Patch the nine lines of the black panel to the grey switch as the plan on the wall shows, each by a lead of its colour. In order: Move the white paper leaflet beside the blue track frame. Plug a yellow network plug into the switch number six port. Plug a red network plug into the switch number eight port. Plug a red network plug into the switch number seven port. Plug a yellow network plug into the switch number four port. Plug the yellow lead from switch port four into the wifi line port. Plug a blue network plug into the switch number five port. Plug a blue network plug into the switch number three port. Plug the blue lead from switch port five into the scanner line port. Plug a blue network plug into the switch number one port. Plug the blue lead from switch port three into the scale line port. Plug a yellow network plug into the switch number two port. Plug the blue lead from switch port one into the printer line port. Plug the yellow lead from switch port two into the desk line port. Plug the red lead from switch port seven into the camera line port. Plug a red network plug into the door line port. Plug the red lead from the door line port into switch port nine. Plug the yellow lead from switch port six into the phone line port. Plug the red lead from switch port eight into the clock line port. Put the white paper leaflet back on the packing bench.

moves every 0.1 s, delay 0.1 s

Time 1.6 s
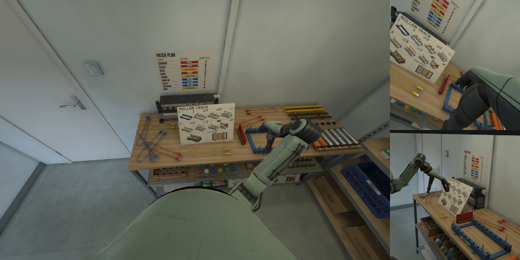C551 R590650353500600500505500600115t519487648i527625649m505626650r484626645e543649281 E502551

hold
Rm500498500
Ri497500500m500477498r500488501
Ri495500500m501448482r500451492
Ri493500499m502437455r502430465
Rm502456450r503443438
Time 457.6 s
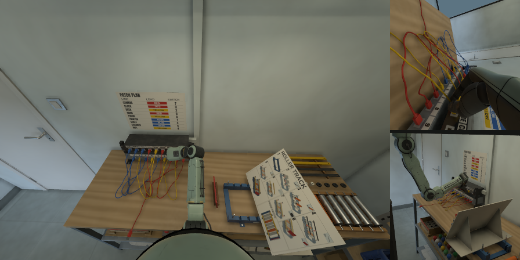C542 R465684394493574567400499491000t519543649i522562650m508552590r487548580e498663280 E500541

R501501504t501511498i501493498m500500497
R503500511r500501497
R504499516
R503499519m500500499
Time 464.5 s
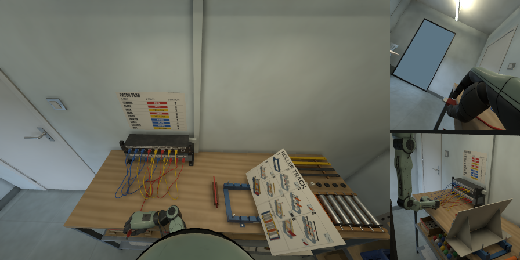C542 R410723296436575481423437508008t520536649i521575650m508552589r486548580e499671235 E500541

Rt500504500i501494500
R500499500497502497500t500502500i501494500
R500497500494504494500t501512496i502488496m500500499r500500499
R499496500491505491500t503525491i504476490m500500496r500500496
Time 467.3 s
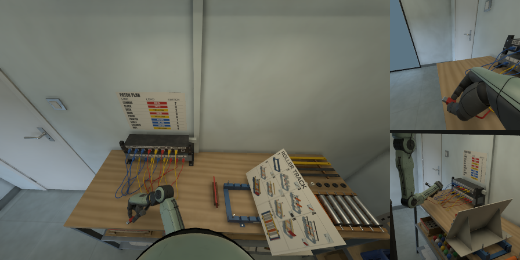C542 R415705309464582455421500562002t522541648i521570650m508554576r486551567e497671242 E500541

R501492512500518500500t503522493i504479492
R502492513500519500500t502521493
R502493512501519499500t502521493i503480492
R502493511501519499500t502520493
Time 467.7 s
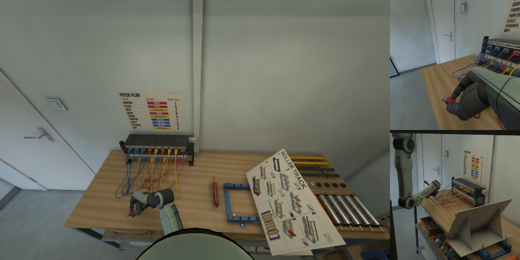C542 R415702315454582466442500581002t523541649i523570650m508554576r486551567e499671237 E500541

R502493511501519500500
R502493511501519500500i503481493
R502493510500519499500
R503494510500519499500t502519494
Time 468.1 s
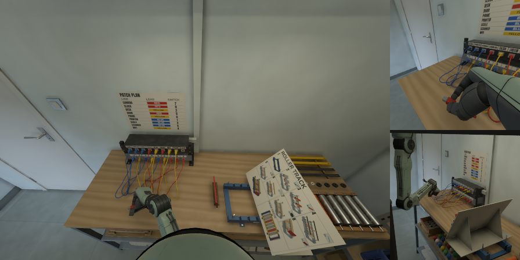C542 R416698321447583482467500595002t522541649i522570650m508554576r486551567e502671232 E500541

R503494510501519500500
R504494509500519499500
R505494508500519499500
R505495508500519499500
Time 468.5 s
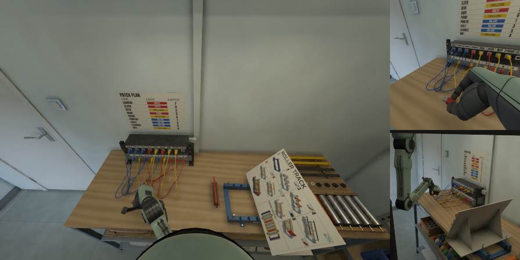C542 R418696326445583498496500600003t522540649i522570650m508554576r486551567e505670230 E500541

R505495508500518499500
R505495508500518499500
R506496507500519499500
R507496506500519499500t501519494
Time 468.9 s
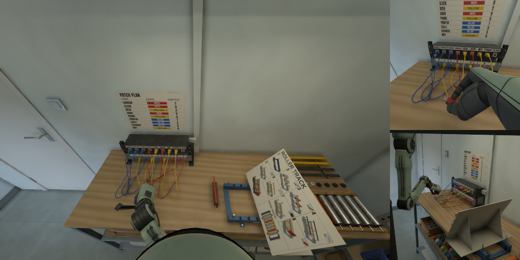C542 R420693330447584513524500597003t522540649i522570650m508554576r486551567e505670232 E500541

R508496506500519499500
R509497506499519499500
R509498506499519499500
R510497506500519499500
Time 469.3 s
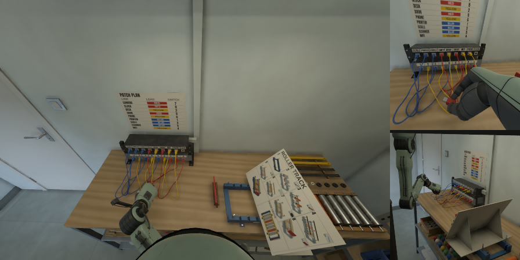C542 R424692333454584528551500586003t521541649i522570650m508554576r486551567e503671236 E500541

R511498506500519499500
R512498506499518499500
R514498506499518499500
R515498506499519500500
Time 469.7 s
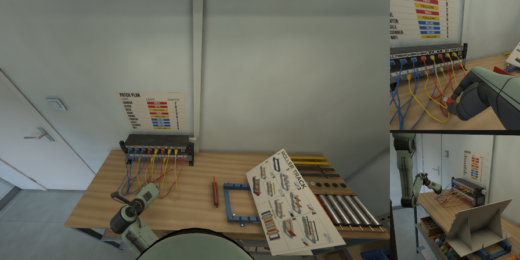C542 R430691336464584539573500568003t521541649i522570650m508554576r486551567e497671241 E500541

R516499506500519500500
R518499506500519499500
R519499507500519499500
R520500507500519500500
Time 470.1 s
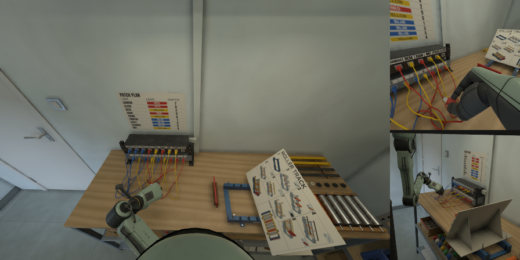C542 R438690339476584548590500544003t521541649i522570650m508554576r486551567e492671245 E500541

R521499508500518500500
R521500507500516500500
R516500505500512500500
R512500504500509499500
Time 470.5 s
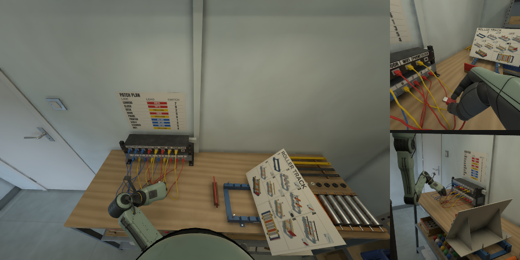C542 R448690343489584553598501520003t521540649i522570650m508554576r486551567e487670249 E500541

hold
hold
R500500500
hold
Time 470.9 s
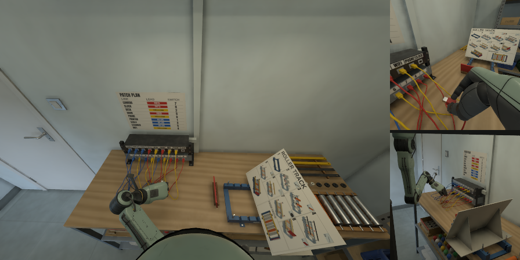C542 R450690343493584554599500514003t521540649i522570650m508554576r486551567e486670251 E500541

hold
hold
hold
R512499505500503500500
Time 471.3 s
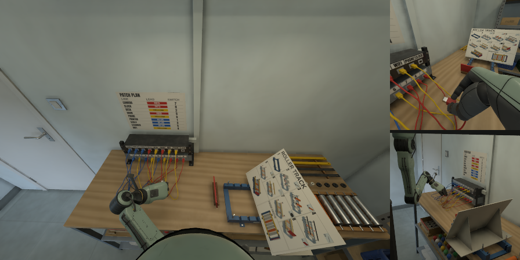C542 R450690343493584554599500514003t521540649i522570650m508554576r486551567e486670251 E500541

R524498511500507500500
R533497518500509500500
R537496523500510500500
R534496523499509500500
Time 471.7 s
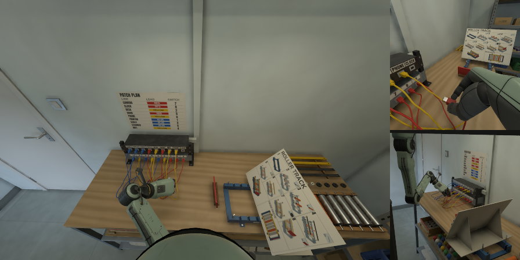C542 R461689349498584554600500504003t521540649i522570650m508554576r486551567e486670252 E500541

R528496520499507499500
R523496519500506499500
R520496519500505500500
R518496520500505500500
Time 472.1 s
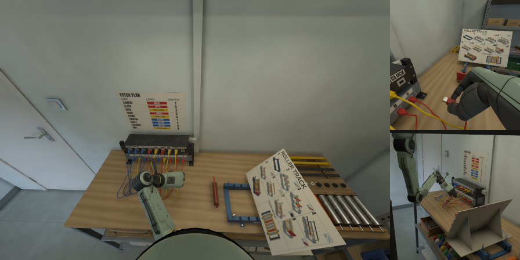C542 R474687358504585553600500493003t521540649i522570650m508554576r486551567e486669258 E500541

R517496521499505500500
R516496521499504500500
R515495521499503499500
R512495520500503499500
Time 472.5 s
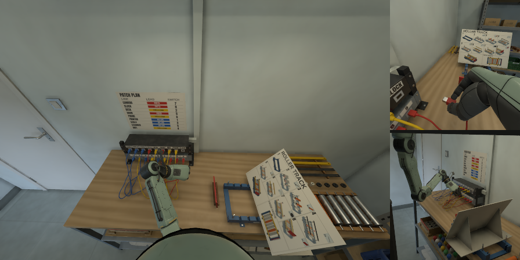C542 R481686368507586551599500487003t521540649i522570650m508554576r486551567e484667265 E500541

R509496517500502500500
R505498509
R502499503t501519494
R500499500
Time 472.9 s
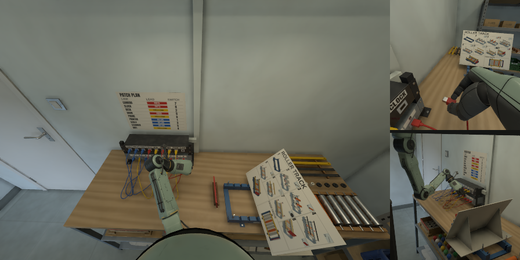C542 R485685373508586550599500484003t521540649i522570650m508554576r486551567e483665271 E500541

hold
hold
hold
R497498510498497499500
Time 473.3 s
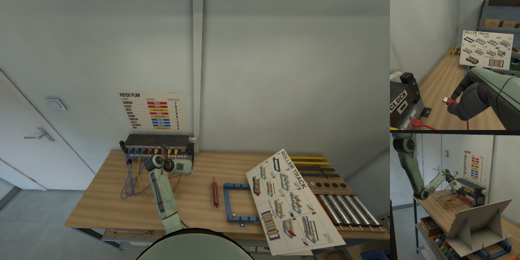C542 R485684374508586551599500484002t520541649i522570650m508554576r486551567e483665272 E500541

R493497520497494499500
R489496527496492499500
R486496529495491499500
R487497526496494499500
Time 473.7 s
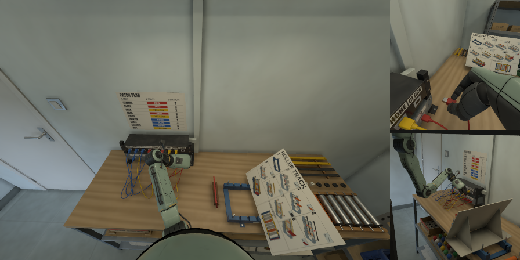C542 R481683383505588547600498494002t520541649i522570650m508554576r486551567e481663278 E500541

R491499520498497499500
R494500516
R496500513
R498500508
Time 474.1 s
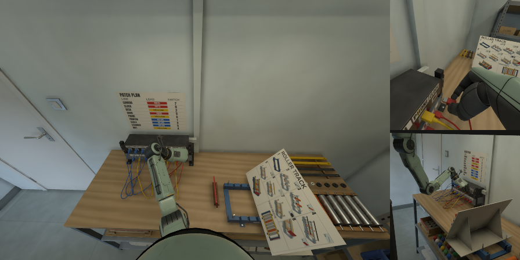C542 R477683391504590544600496498002t519541649i522570650m508554576r486551567e477658286 E500541

hold
hold
hold
R499501504500502499500
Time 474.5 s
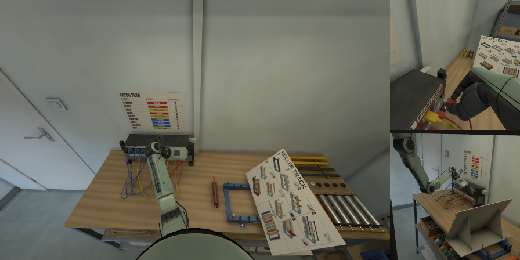C542 R477683393504590544600496498002t519541649i522570650m508554576r486551567e477658288 E500541

R498502508500504498500
R498501508500504498500
R499500507
R500500507
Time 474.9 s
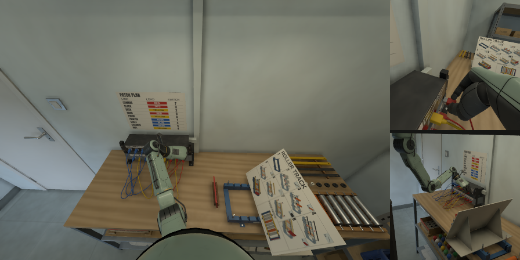C542 R476684395508589544600494493002t519541649i522570650m508554576r486551567e475655291 E500541

R501500507
R501500508501502500500t503519494
R500502507501503500500
R500502507
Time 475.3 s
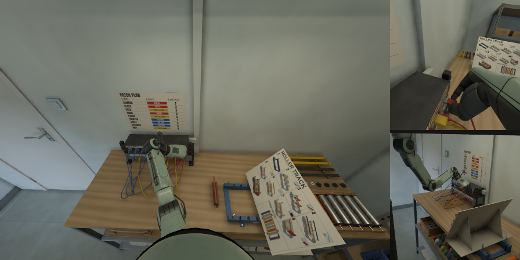C541 R476684399509589544599494491002t518541649i522570650m508554576r486551567e474653295 E500541

hold
hold
hold
Rt505519494
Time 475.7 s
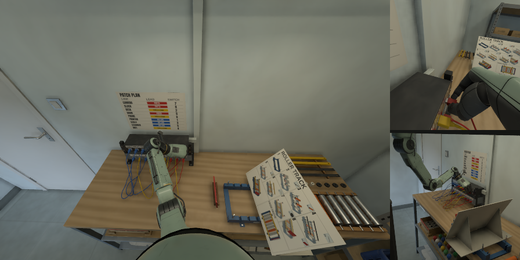C542 R476684399509589544599494491002t519541649i522570650m508554576r486551567e474652295 E500541

hold
hold
hold
hold
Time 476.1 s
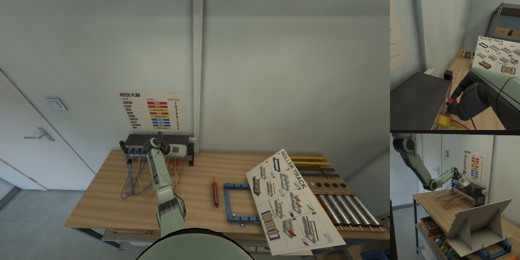C542 R476684399509589544599494491002t519541649i522570650m508554576r486551567e474652295 E500541

hold
hold
hold
hold
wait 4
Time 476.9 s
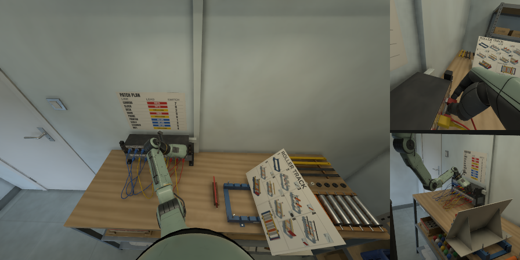C542 R476684399509589544599494491002t520541649i522570650m508554576r486551567e474652295 E500541

hold
hold
hold
hold
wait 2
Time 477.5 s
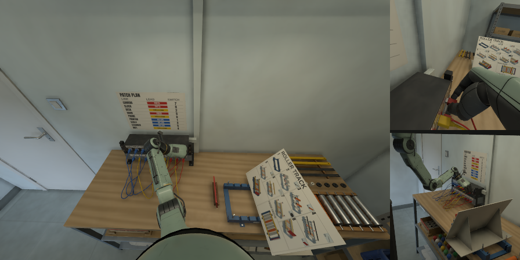C542 R476684399509589544599494491002t520541649i522570650m508554576r486551567e474652295 E500541

hold
hold
hold
hold
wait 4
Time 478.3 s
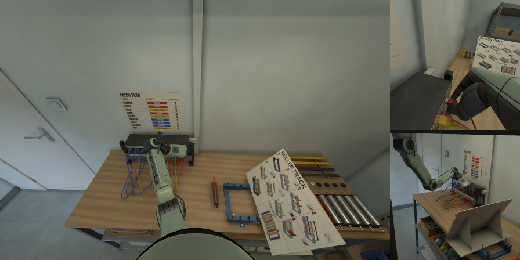C542 R476684399509589544599494491002t520541649i522570650m508554576r486551567e474652295 E500541

hold
hold
hold
hold
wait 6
